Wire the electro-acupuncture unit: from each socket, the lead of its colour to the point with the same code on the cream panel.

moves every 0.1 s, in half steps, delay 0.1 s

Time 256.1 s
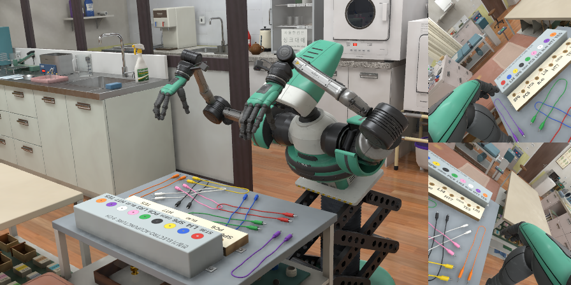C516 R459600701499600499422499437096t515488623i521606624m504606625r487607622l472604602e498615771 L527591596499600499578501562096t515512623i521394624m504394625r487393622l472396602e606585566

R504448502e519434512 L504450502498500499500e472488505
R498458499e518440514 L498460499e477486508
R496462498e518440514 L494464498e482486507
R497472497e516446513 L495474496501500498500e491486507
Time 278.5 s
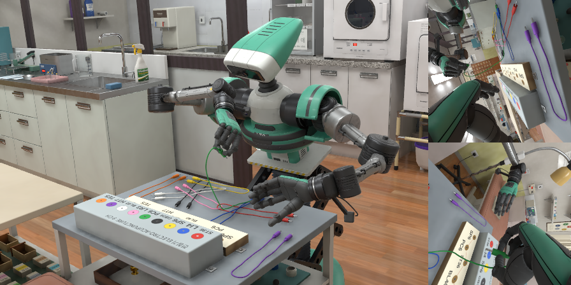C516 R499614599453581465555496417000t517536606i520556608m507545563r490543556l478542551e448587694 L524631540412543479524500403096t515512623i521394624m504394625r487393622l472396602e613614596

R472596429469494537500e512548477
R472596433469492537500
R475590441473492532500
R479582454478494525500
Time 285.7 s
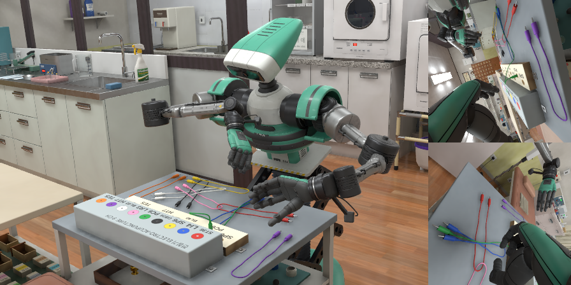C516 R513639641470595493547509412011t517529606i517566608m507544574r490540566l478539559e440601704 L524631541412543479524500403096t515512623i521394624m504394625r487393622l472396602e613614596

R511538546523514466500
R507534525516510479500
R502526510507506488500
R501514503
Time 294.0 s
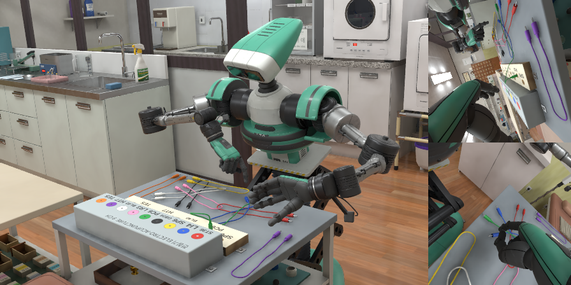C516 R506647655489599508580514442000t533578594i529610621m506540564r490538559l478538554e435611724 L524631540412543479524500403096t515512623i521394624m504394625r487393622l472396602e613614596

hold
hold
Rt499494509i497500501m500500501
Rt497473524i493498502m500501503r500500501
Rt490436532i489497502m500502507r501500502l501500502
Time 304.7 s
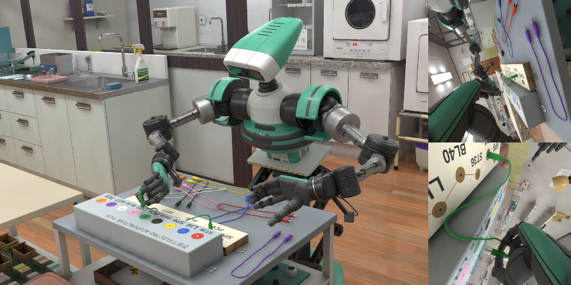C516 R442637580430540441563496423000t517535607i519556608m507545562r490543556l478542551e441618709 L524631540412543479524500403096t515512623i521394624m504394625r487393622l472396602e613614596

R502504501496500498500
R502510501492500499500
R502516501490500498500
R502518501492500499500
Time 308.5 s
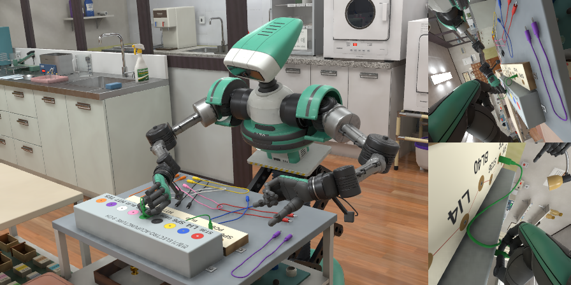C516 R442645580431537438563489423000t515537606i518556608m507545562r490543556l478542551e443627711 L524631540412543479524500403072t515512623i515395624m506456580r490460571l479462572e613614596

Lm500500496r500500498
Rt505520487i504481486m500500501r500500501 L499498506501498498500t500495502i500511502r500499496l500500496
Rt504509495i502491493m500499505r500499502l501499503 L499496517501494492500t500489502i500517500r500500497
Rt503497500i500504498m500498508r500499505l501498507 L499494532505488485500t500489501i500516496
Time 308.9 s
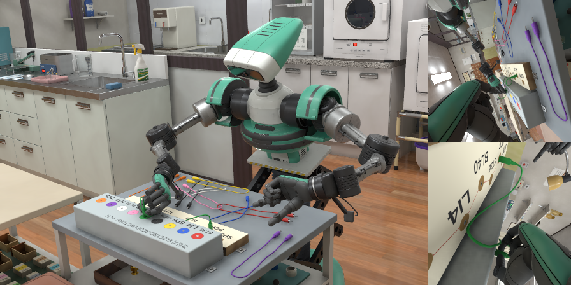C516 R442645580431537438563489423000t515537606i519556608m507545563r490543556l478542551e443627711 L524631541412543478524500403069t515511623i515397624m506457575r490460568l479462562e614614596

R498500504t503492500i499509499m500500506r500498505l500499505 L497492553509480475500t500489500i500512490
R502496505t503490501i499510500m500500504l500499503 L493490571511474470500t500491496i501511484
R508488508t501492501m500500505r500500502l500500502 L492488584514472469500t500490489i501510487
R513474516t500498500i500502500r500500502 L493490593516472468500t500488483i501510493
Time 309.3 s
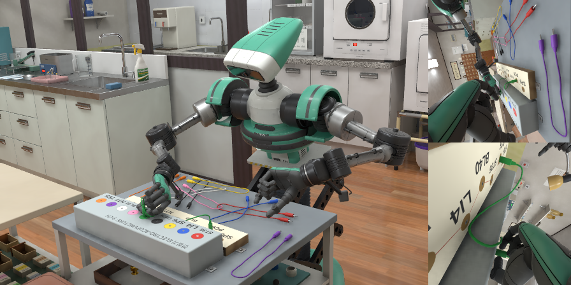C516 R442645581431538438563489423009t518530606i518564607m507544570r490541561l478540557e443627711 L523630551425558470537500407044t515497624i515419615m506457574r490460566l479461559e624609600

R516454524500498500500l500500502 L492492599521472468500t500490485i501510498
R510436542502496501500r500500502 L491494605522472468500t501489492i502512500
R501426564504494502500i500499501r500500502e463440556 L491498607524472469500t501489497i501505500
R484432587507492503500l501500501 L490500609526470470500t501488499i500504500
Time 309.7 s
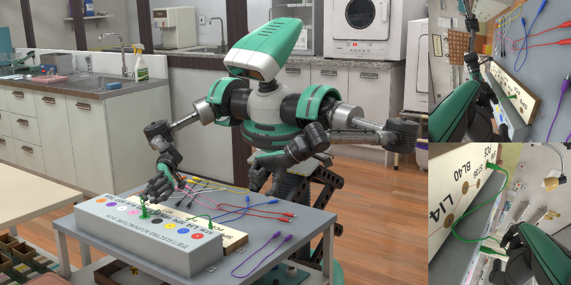C516 R445636586432538437564490424012t518528606i518566607m507543574r490541564l478539559e440623716 L523629572449578465556500417023t516483607i517432608m506457574r490460566l479461559e631603604

R468450604510490502500r500499501 L490502609528470471500i500502500
R456468612508488501500r500499501 L490506609529472473500t501497500i500501499
R448484615508488501500 L491510607529472473500t500499499i501508497m500500499r500500499l500500499
R444496613508490501500 L492514603530470476500t500503500i500501500m500499500r500499500l500499500e474504484
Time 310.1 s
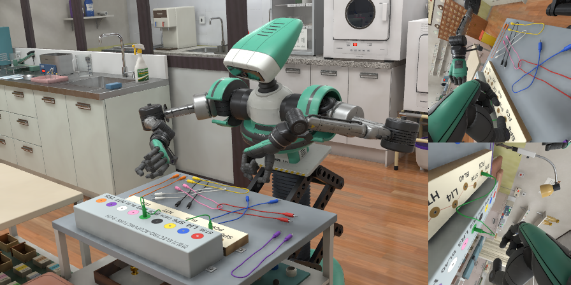C516 R439625607436539434570495429011t518528606i518566608m507543574r490541565l479539560e433609737 L521630595474593473573501431010t517471606i518436608m506457574r490460566l479461559e630603603

R444502609508492501500 L491516601534470478500t500498500r500499500e474504484
R451504592506494501500 L494520595535470480500t501490497i501507497m500500499r500500499l500500499
R465504566504494500500 L494524589534470482500t501499500i500499500m500500501r500501500l500501500
R480504537 L495530583536470483500t500501501
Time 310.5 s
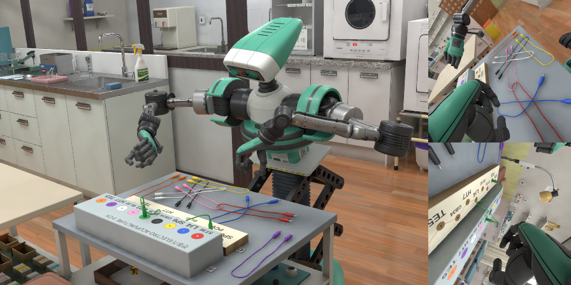C516 R428625629439542432574499433011t518528606i518566608m507543574r490540566l479539560e437601761 L521634618494600492586501449007t517469606i518439607m506456574r490459566l478460559e624605599

R490500513 L493534576537470485500m500500501r500500501
R497500503 L496540566536470487500
L497544557538470488500
L499548548537472490500
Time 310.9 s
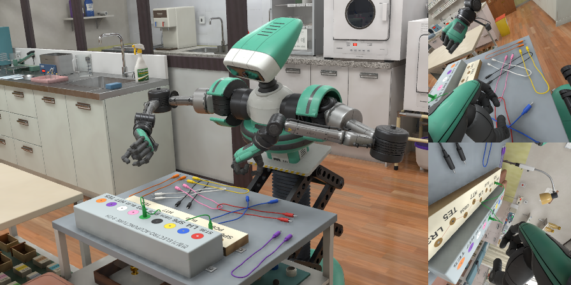C516 R426626634440542432575500434011t518528606i518566608m507543574r490540566l479539560e439600765 L520642635505598518595501470008t517470607i518437607m506456575r490460566l478462559e621608598

L500554535535472494500
L500556524532474496500
L503554514527478499500
L501544507520486500500
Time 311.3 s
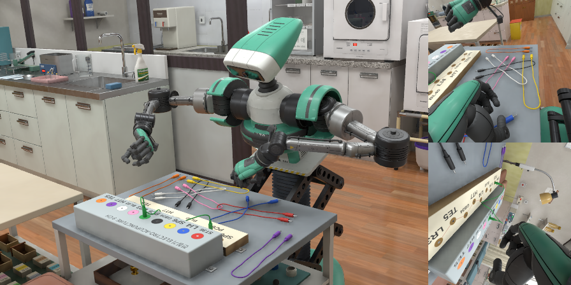C516 R425626634440543432575500434011t518528606i518566608m507543574r490540566l479539560e439600765 L520653645504589545599500490008t517470607i518437607m506456575r490460566l478462559e624612600

L500530504511492500500
L499516502
hold
L500500500500500500500
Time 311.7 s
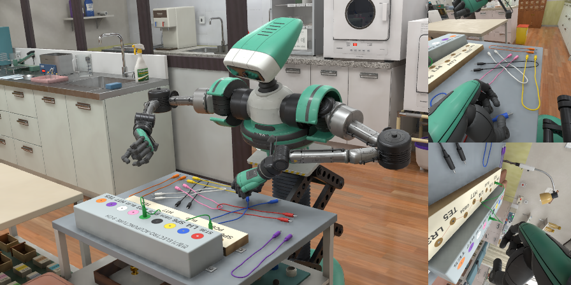C516 R425626634440543432575500434011t518528606i518566608m507543574r490540566l479539560e439600765 L520659646501584554600501497008t517470607i518437607m506456575r490460566l478462559e626613602

hold
hold
L502508501500498500500
L502518501500496500500
L502526501500496500500
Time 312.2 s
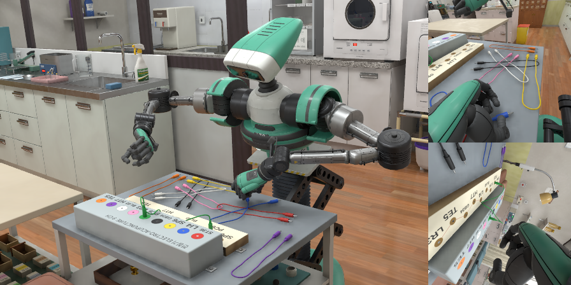C516 R425626634440543432575500434011t518528606i518566608m507543574r490540566l479539560e439600765 L520661646500584554600501498008t517470607i518437607m506456575r490460566l478462559e626614602

L502532501498496499500
L499528502
L499522502
L500514500500500500500
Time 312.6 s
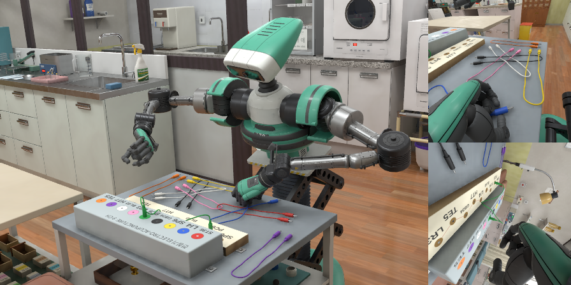C516 R426626634440543432575500434011t518528606i518566608m507543574r490540566l479539560e439600765 L520667646499585553600500501008t517470607i518437607m506456575r490460566l478462559e627615603

L500508500l501499500
L502508501
Lt499500500l501499501
hold
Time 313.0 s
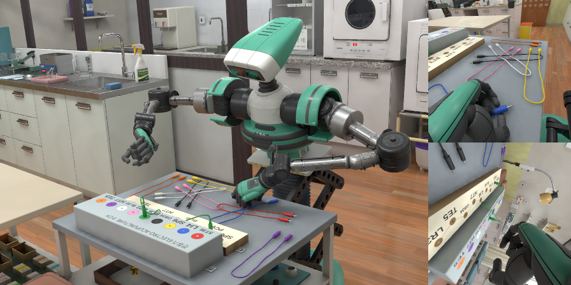C516 R426625634440542432575500434011t518528606i518566608m507543574r490540566l479539560e439600765 L520668646499585553600501500008t518470606i518437607m506456575r490460566l479461559e626616603

Li500499501
Lt499498501i500502501
Lt499495501i500504501
hold
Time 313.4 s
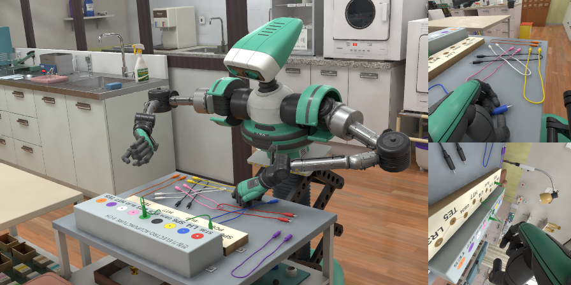C516 R426626634440542432575500434011t518528606i518566608m507543574r490540566l479539560e439600765 L520668646499585553600501500007t518469606i518437607m506457574r490460566l480460560e626616603

Li500505500
Li500505500
Lt499501500i500500501
Lt500497498i501505498m500500499r500500499l499500499
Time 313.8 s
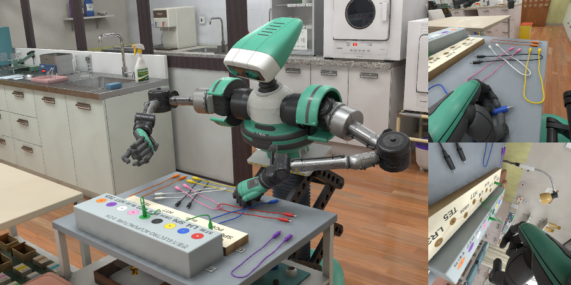C516 R426626634440542432575500434011t518528606i518566608m507543574r490540566l479539560e439600765 L520668647499585553600501500001t518466607i518442608m506457574r490460566l479460560e626616603

Lt500491495i502510495m500500497r500500497l500500497
Lt501487493i503513493
Lm500500497r500500497l501500497
Lt501487494m500500497r500500497
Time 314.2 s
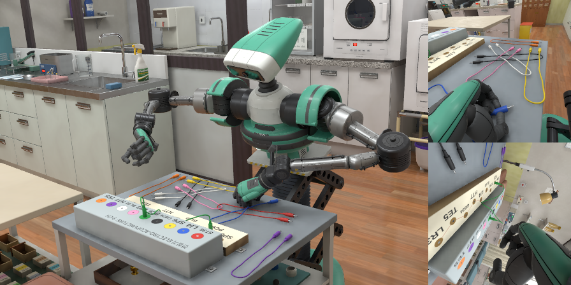C516 R425626634440542432575500434011t518528606i518566608m507543574r490540566l479539560e439601765 L520668646499585553600501500000t519465605i519444607m506457572r490460564l479460557e626616603

Lm500500497r500500497l500500498
L502502501i502512494m500500497r500500497l500500498
L502492501
L502480501t501487493i502513493m500500497r500500497l500499498
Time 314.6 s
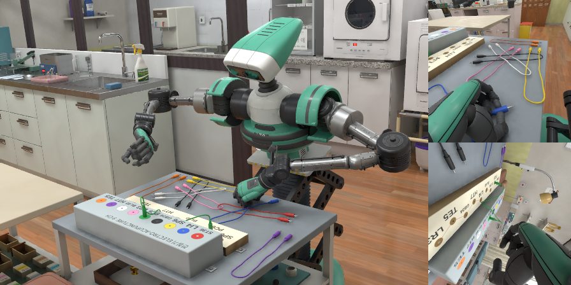C516 R425626634440543432575500434011t518528606i518566608m507543574r490540566l479539560e439600765 L520668646499585553600501500000t519464606i521444607m506457568r490460560l479460555e626616603

L500468500t501488494i499511494m500500497l500499498
L500462500t501492496i499507496m500500497r500499497l500499498
L500468500t501494497i501506497m500499497l500499498
L500476500
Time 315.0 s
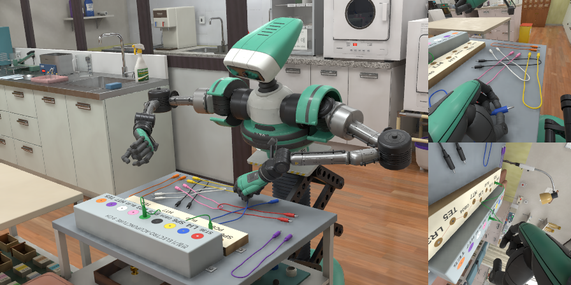C516 R426625634440542432575500434011t518528606i518566608m507543574r490540566l479539560e439600765 L520661646499585553600500501000t518465606i519444607m506456564r491460557l479459552e627614603

L500486500r499499499
Lm500499499
hold
Lr500498499
L500498500
L494486498494502499500e491492492
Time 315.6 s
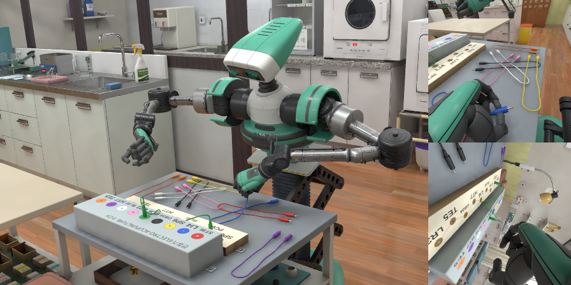C516 R425626634440543432575500434011t518528606i518566608m507543574r490540566l479539560e439600765 L520659646499585553600500501001t518465606i519444607m506455562r490458556l478458551e627613602

L487468494482506501500
L475446487469510502500
L464428478460514502500
L452424470452516505500
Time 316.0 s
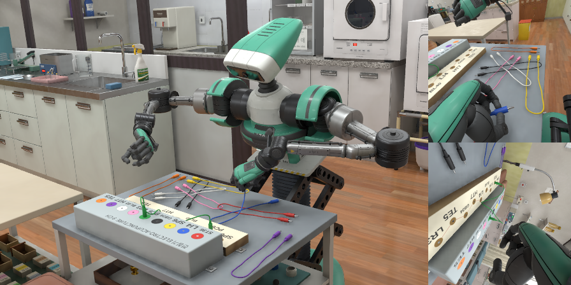C516 R426626634440543432575500434011t518528606i518566608m507543574r490540566l479539560e438601765 L517653644501591542600501496001t518465606i519444607m506455562r490457556l478458551e623612600

L443430465449516506500
L435438459448516508500
L430448455450516511500
L427460453450516511500t500491496i501508496e421478485
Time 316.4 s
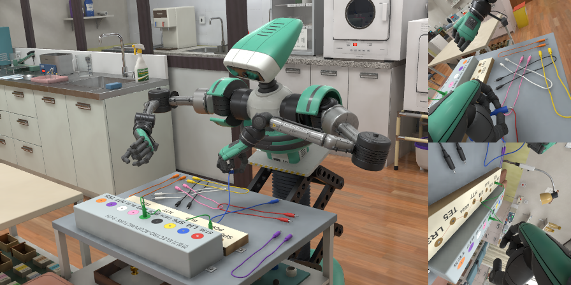C516 R425626634440543432575500434011t518528606i518566608m507543574r490540566l479539560e438601765 L505638635499600507599502484001t518465606i519444607m506455562r490457556l478458551e604611593

L424468450449516513500t501490495i502509496e430478491
L421478446450516515500t501489494i502510495e441484496
L420488443451514518500t501487493i502511493
L423498442450514520500t502486492i502512492
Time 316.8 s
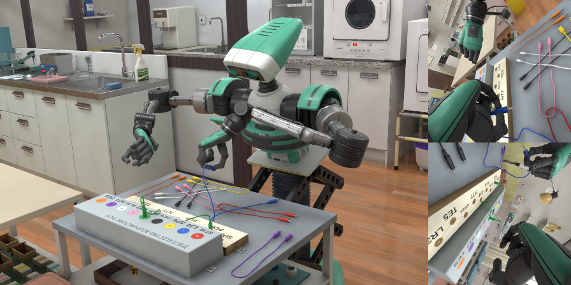C516 R425626634440543432575500434011t518528606i518566608m507543574r490540566l479539560e439601765 L488631623489595471596502471001t517465606i520444608m506455562r490457556l478458551e588607590

L424508443452516521500i502513492
L427518447451516522500
L433526449452516525500
L440536452454516526500
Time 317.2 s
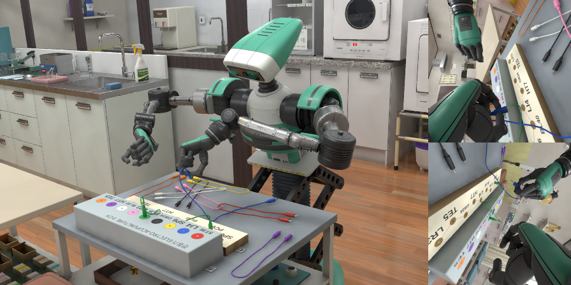C516 R425626634440543432575500434011t518528606i518566608m507543574r490540566l479539560e439601765 L469631609469573439591504459000t517465606i519444607m506455562r490457556l478458551e580610591

L446544455454516526500e499538506
L456556461462514523500
L468562469471510518500
L481558479484506511500
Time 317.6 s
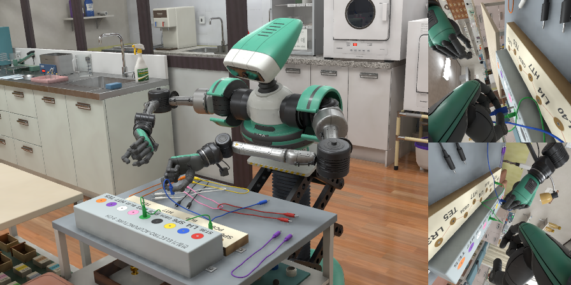C516 R425626634440543432575500434011t518528606i518566608m507543574r490540566l479539560e438601765 L458638600454548425586505450000t517465606i519444607m506455562r490457556l478458551e579616592

L492550488494504504500
L498532495t502487493i502511494
L500518500499502502500t501492496i501507497
Lt501493497i501506498
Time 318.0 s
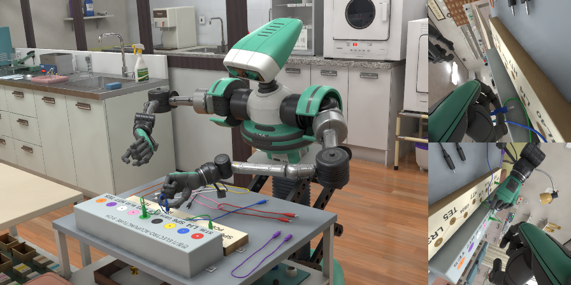C516 R425626634440543432575500434011t518528606i518566608m507543574r490540566l479539560e438601765 L455648596449540424585505447000t517465606i519444607m506455562r490457556l478458551e580623594

hold
L500500500
Li500506496
hold
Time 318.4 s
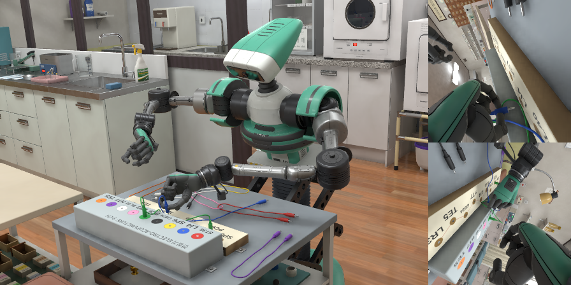C516 R425626634440543432575500434011t518528606i518566608m507543574r490540566l479539560e438601765 L455649596449539424584506446001t517465607i520444608m506455562r490457556l478458551e580624595

L499504502502500505500
L497510503502500510500
L497514503503500512500
L499516502502500510500
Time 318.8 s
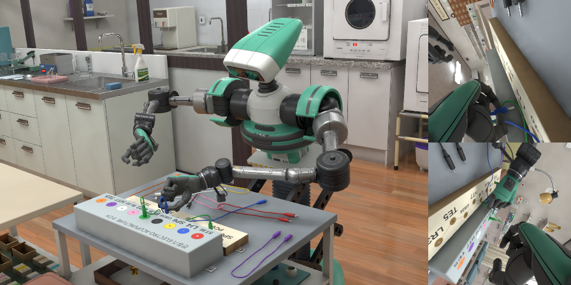C516 R425626634440543432575500434011t518528606i518566608m507543574r490540566l479539560e438601765 L454650597447538424584510446001t517465606i519444608m506455562r490457556l478458551e581628596

L500516500501500507500
L502514501
L502510501
L504510502i502507496
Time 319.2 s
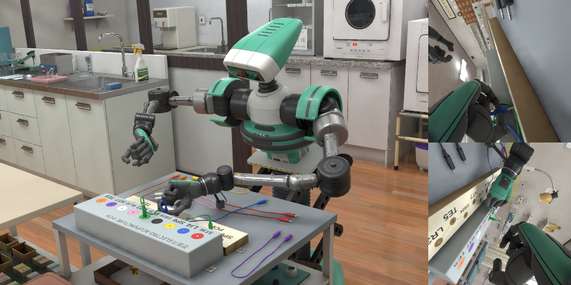C516 R426626634440543432575500434011t518528606i518566608m507543574r490540566l479539560e438601765 L454653597445537425583515447001t517465606i519444608m506455562r490457556l478458551e582631597

Lt502491496i502509496
Lt503490495i502510495
Lt503489494i501511494
Lt504487494i502512493
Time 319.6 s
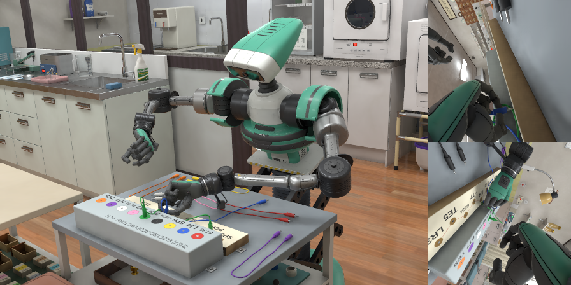C516 R426626634440542432575500434011t518528606i518566608m507543574r490540566l479539560e438601765 L454653597445536425583515446000t516465606i519444608m506455562r490457556l478458551e582631598

Lt504486492i503513492
hold
L501504498
L501502498
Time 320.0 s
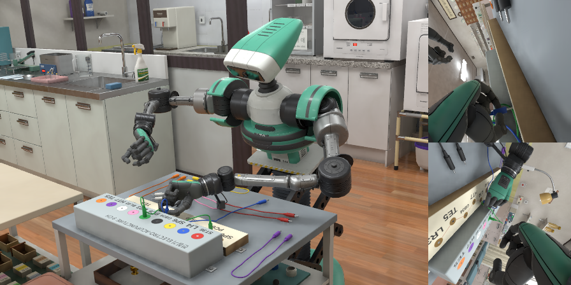C516 R426625634440542432575500434011t518528606i518566608m507543574r490540566l479539560e438601765 L454653597445536425583515446000t516465606i519444607m506455562r490457556l478458551e582631598

L500498500
L498492499
L498488499
L498486499t502490495i502509495
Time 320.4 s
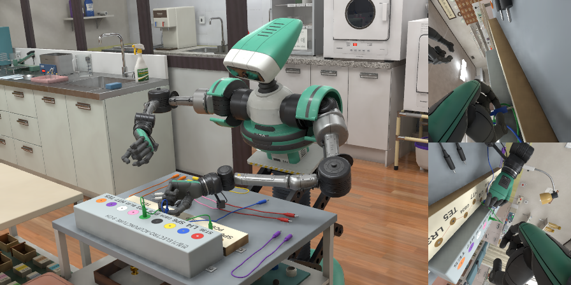C516 R425626634440543432575500434011t518528606i518566608m507543574r490540566l479539560e438601765 L454652597445537425583515447000t517465606i519444607m506455562r490457556l478458551e582631597

Lt501494497i501506497
L500496500
hold
hold
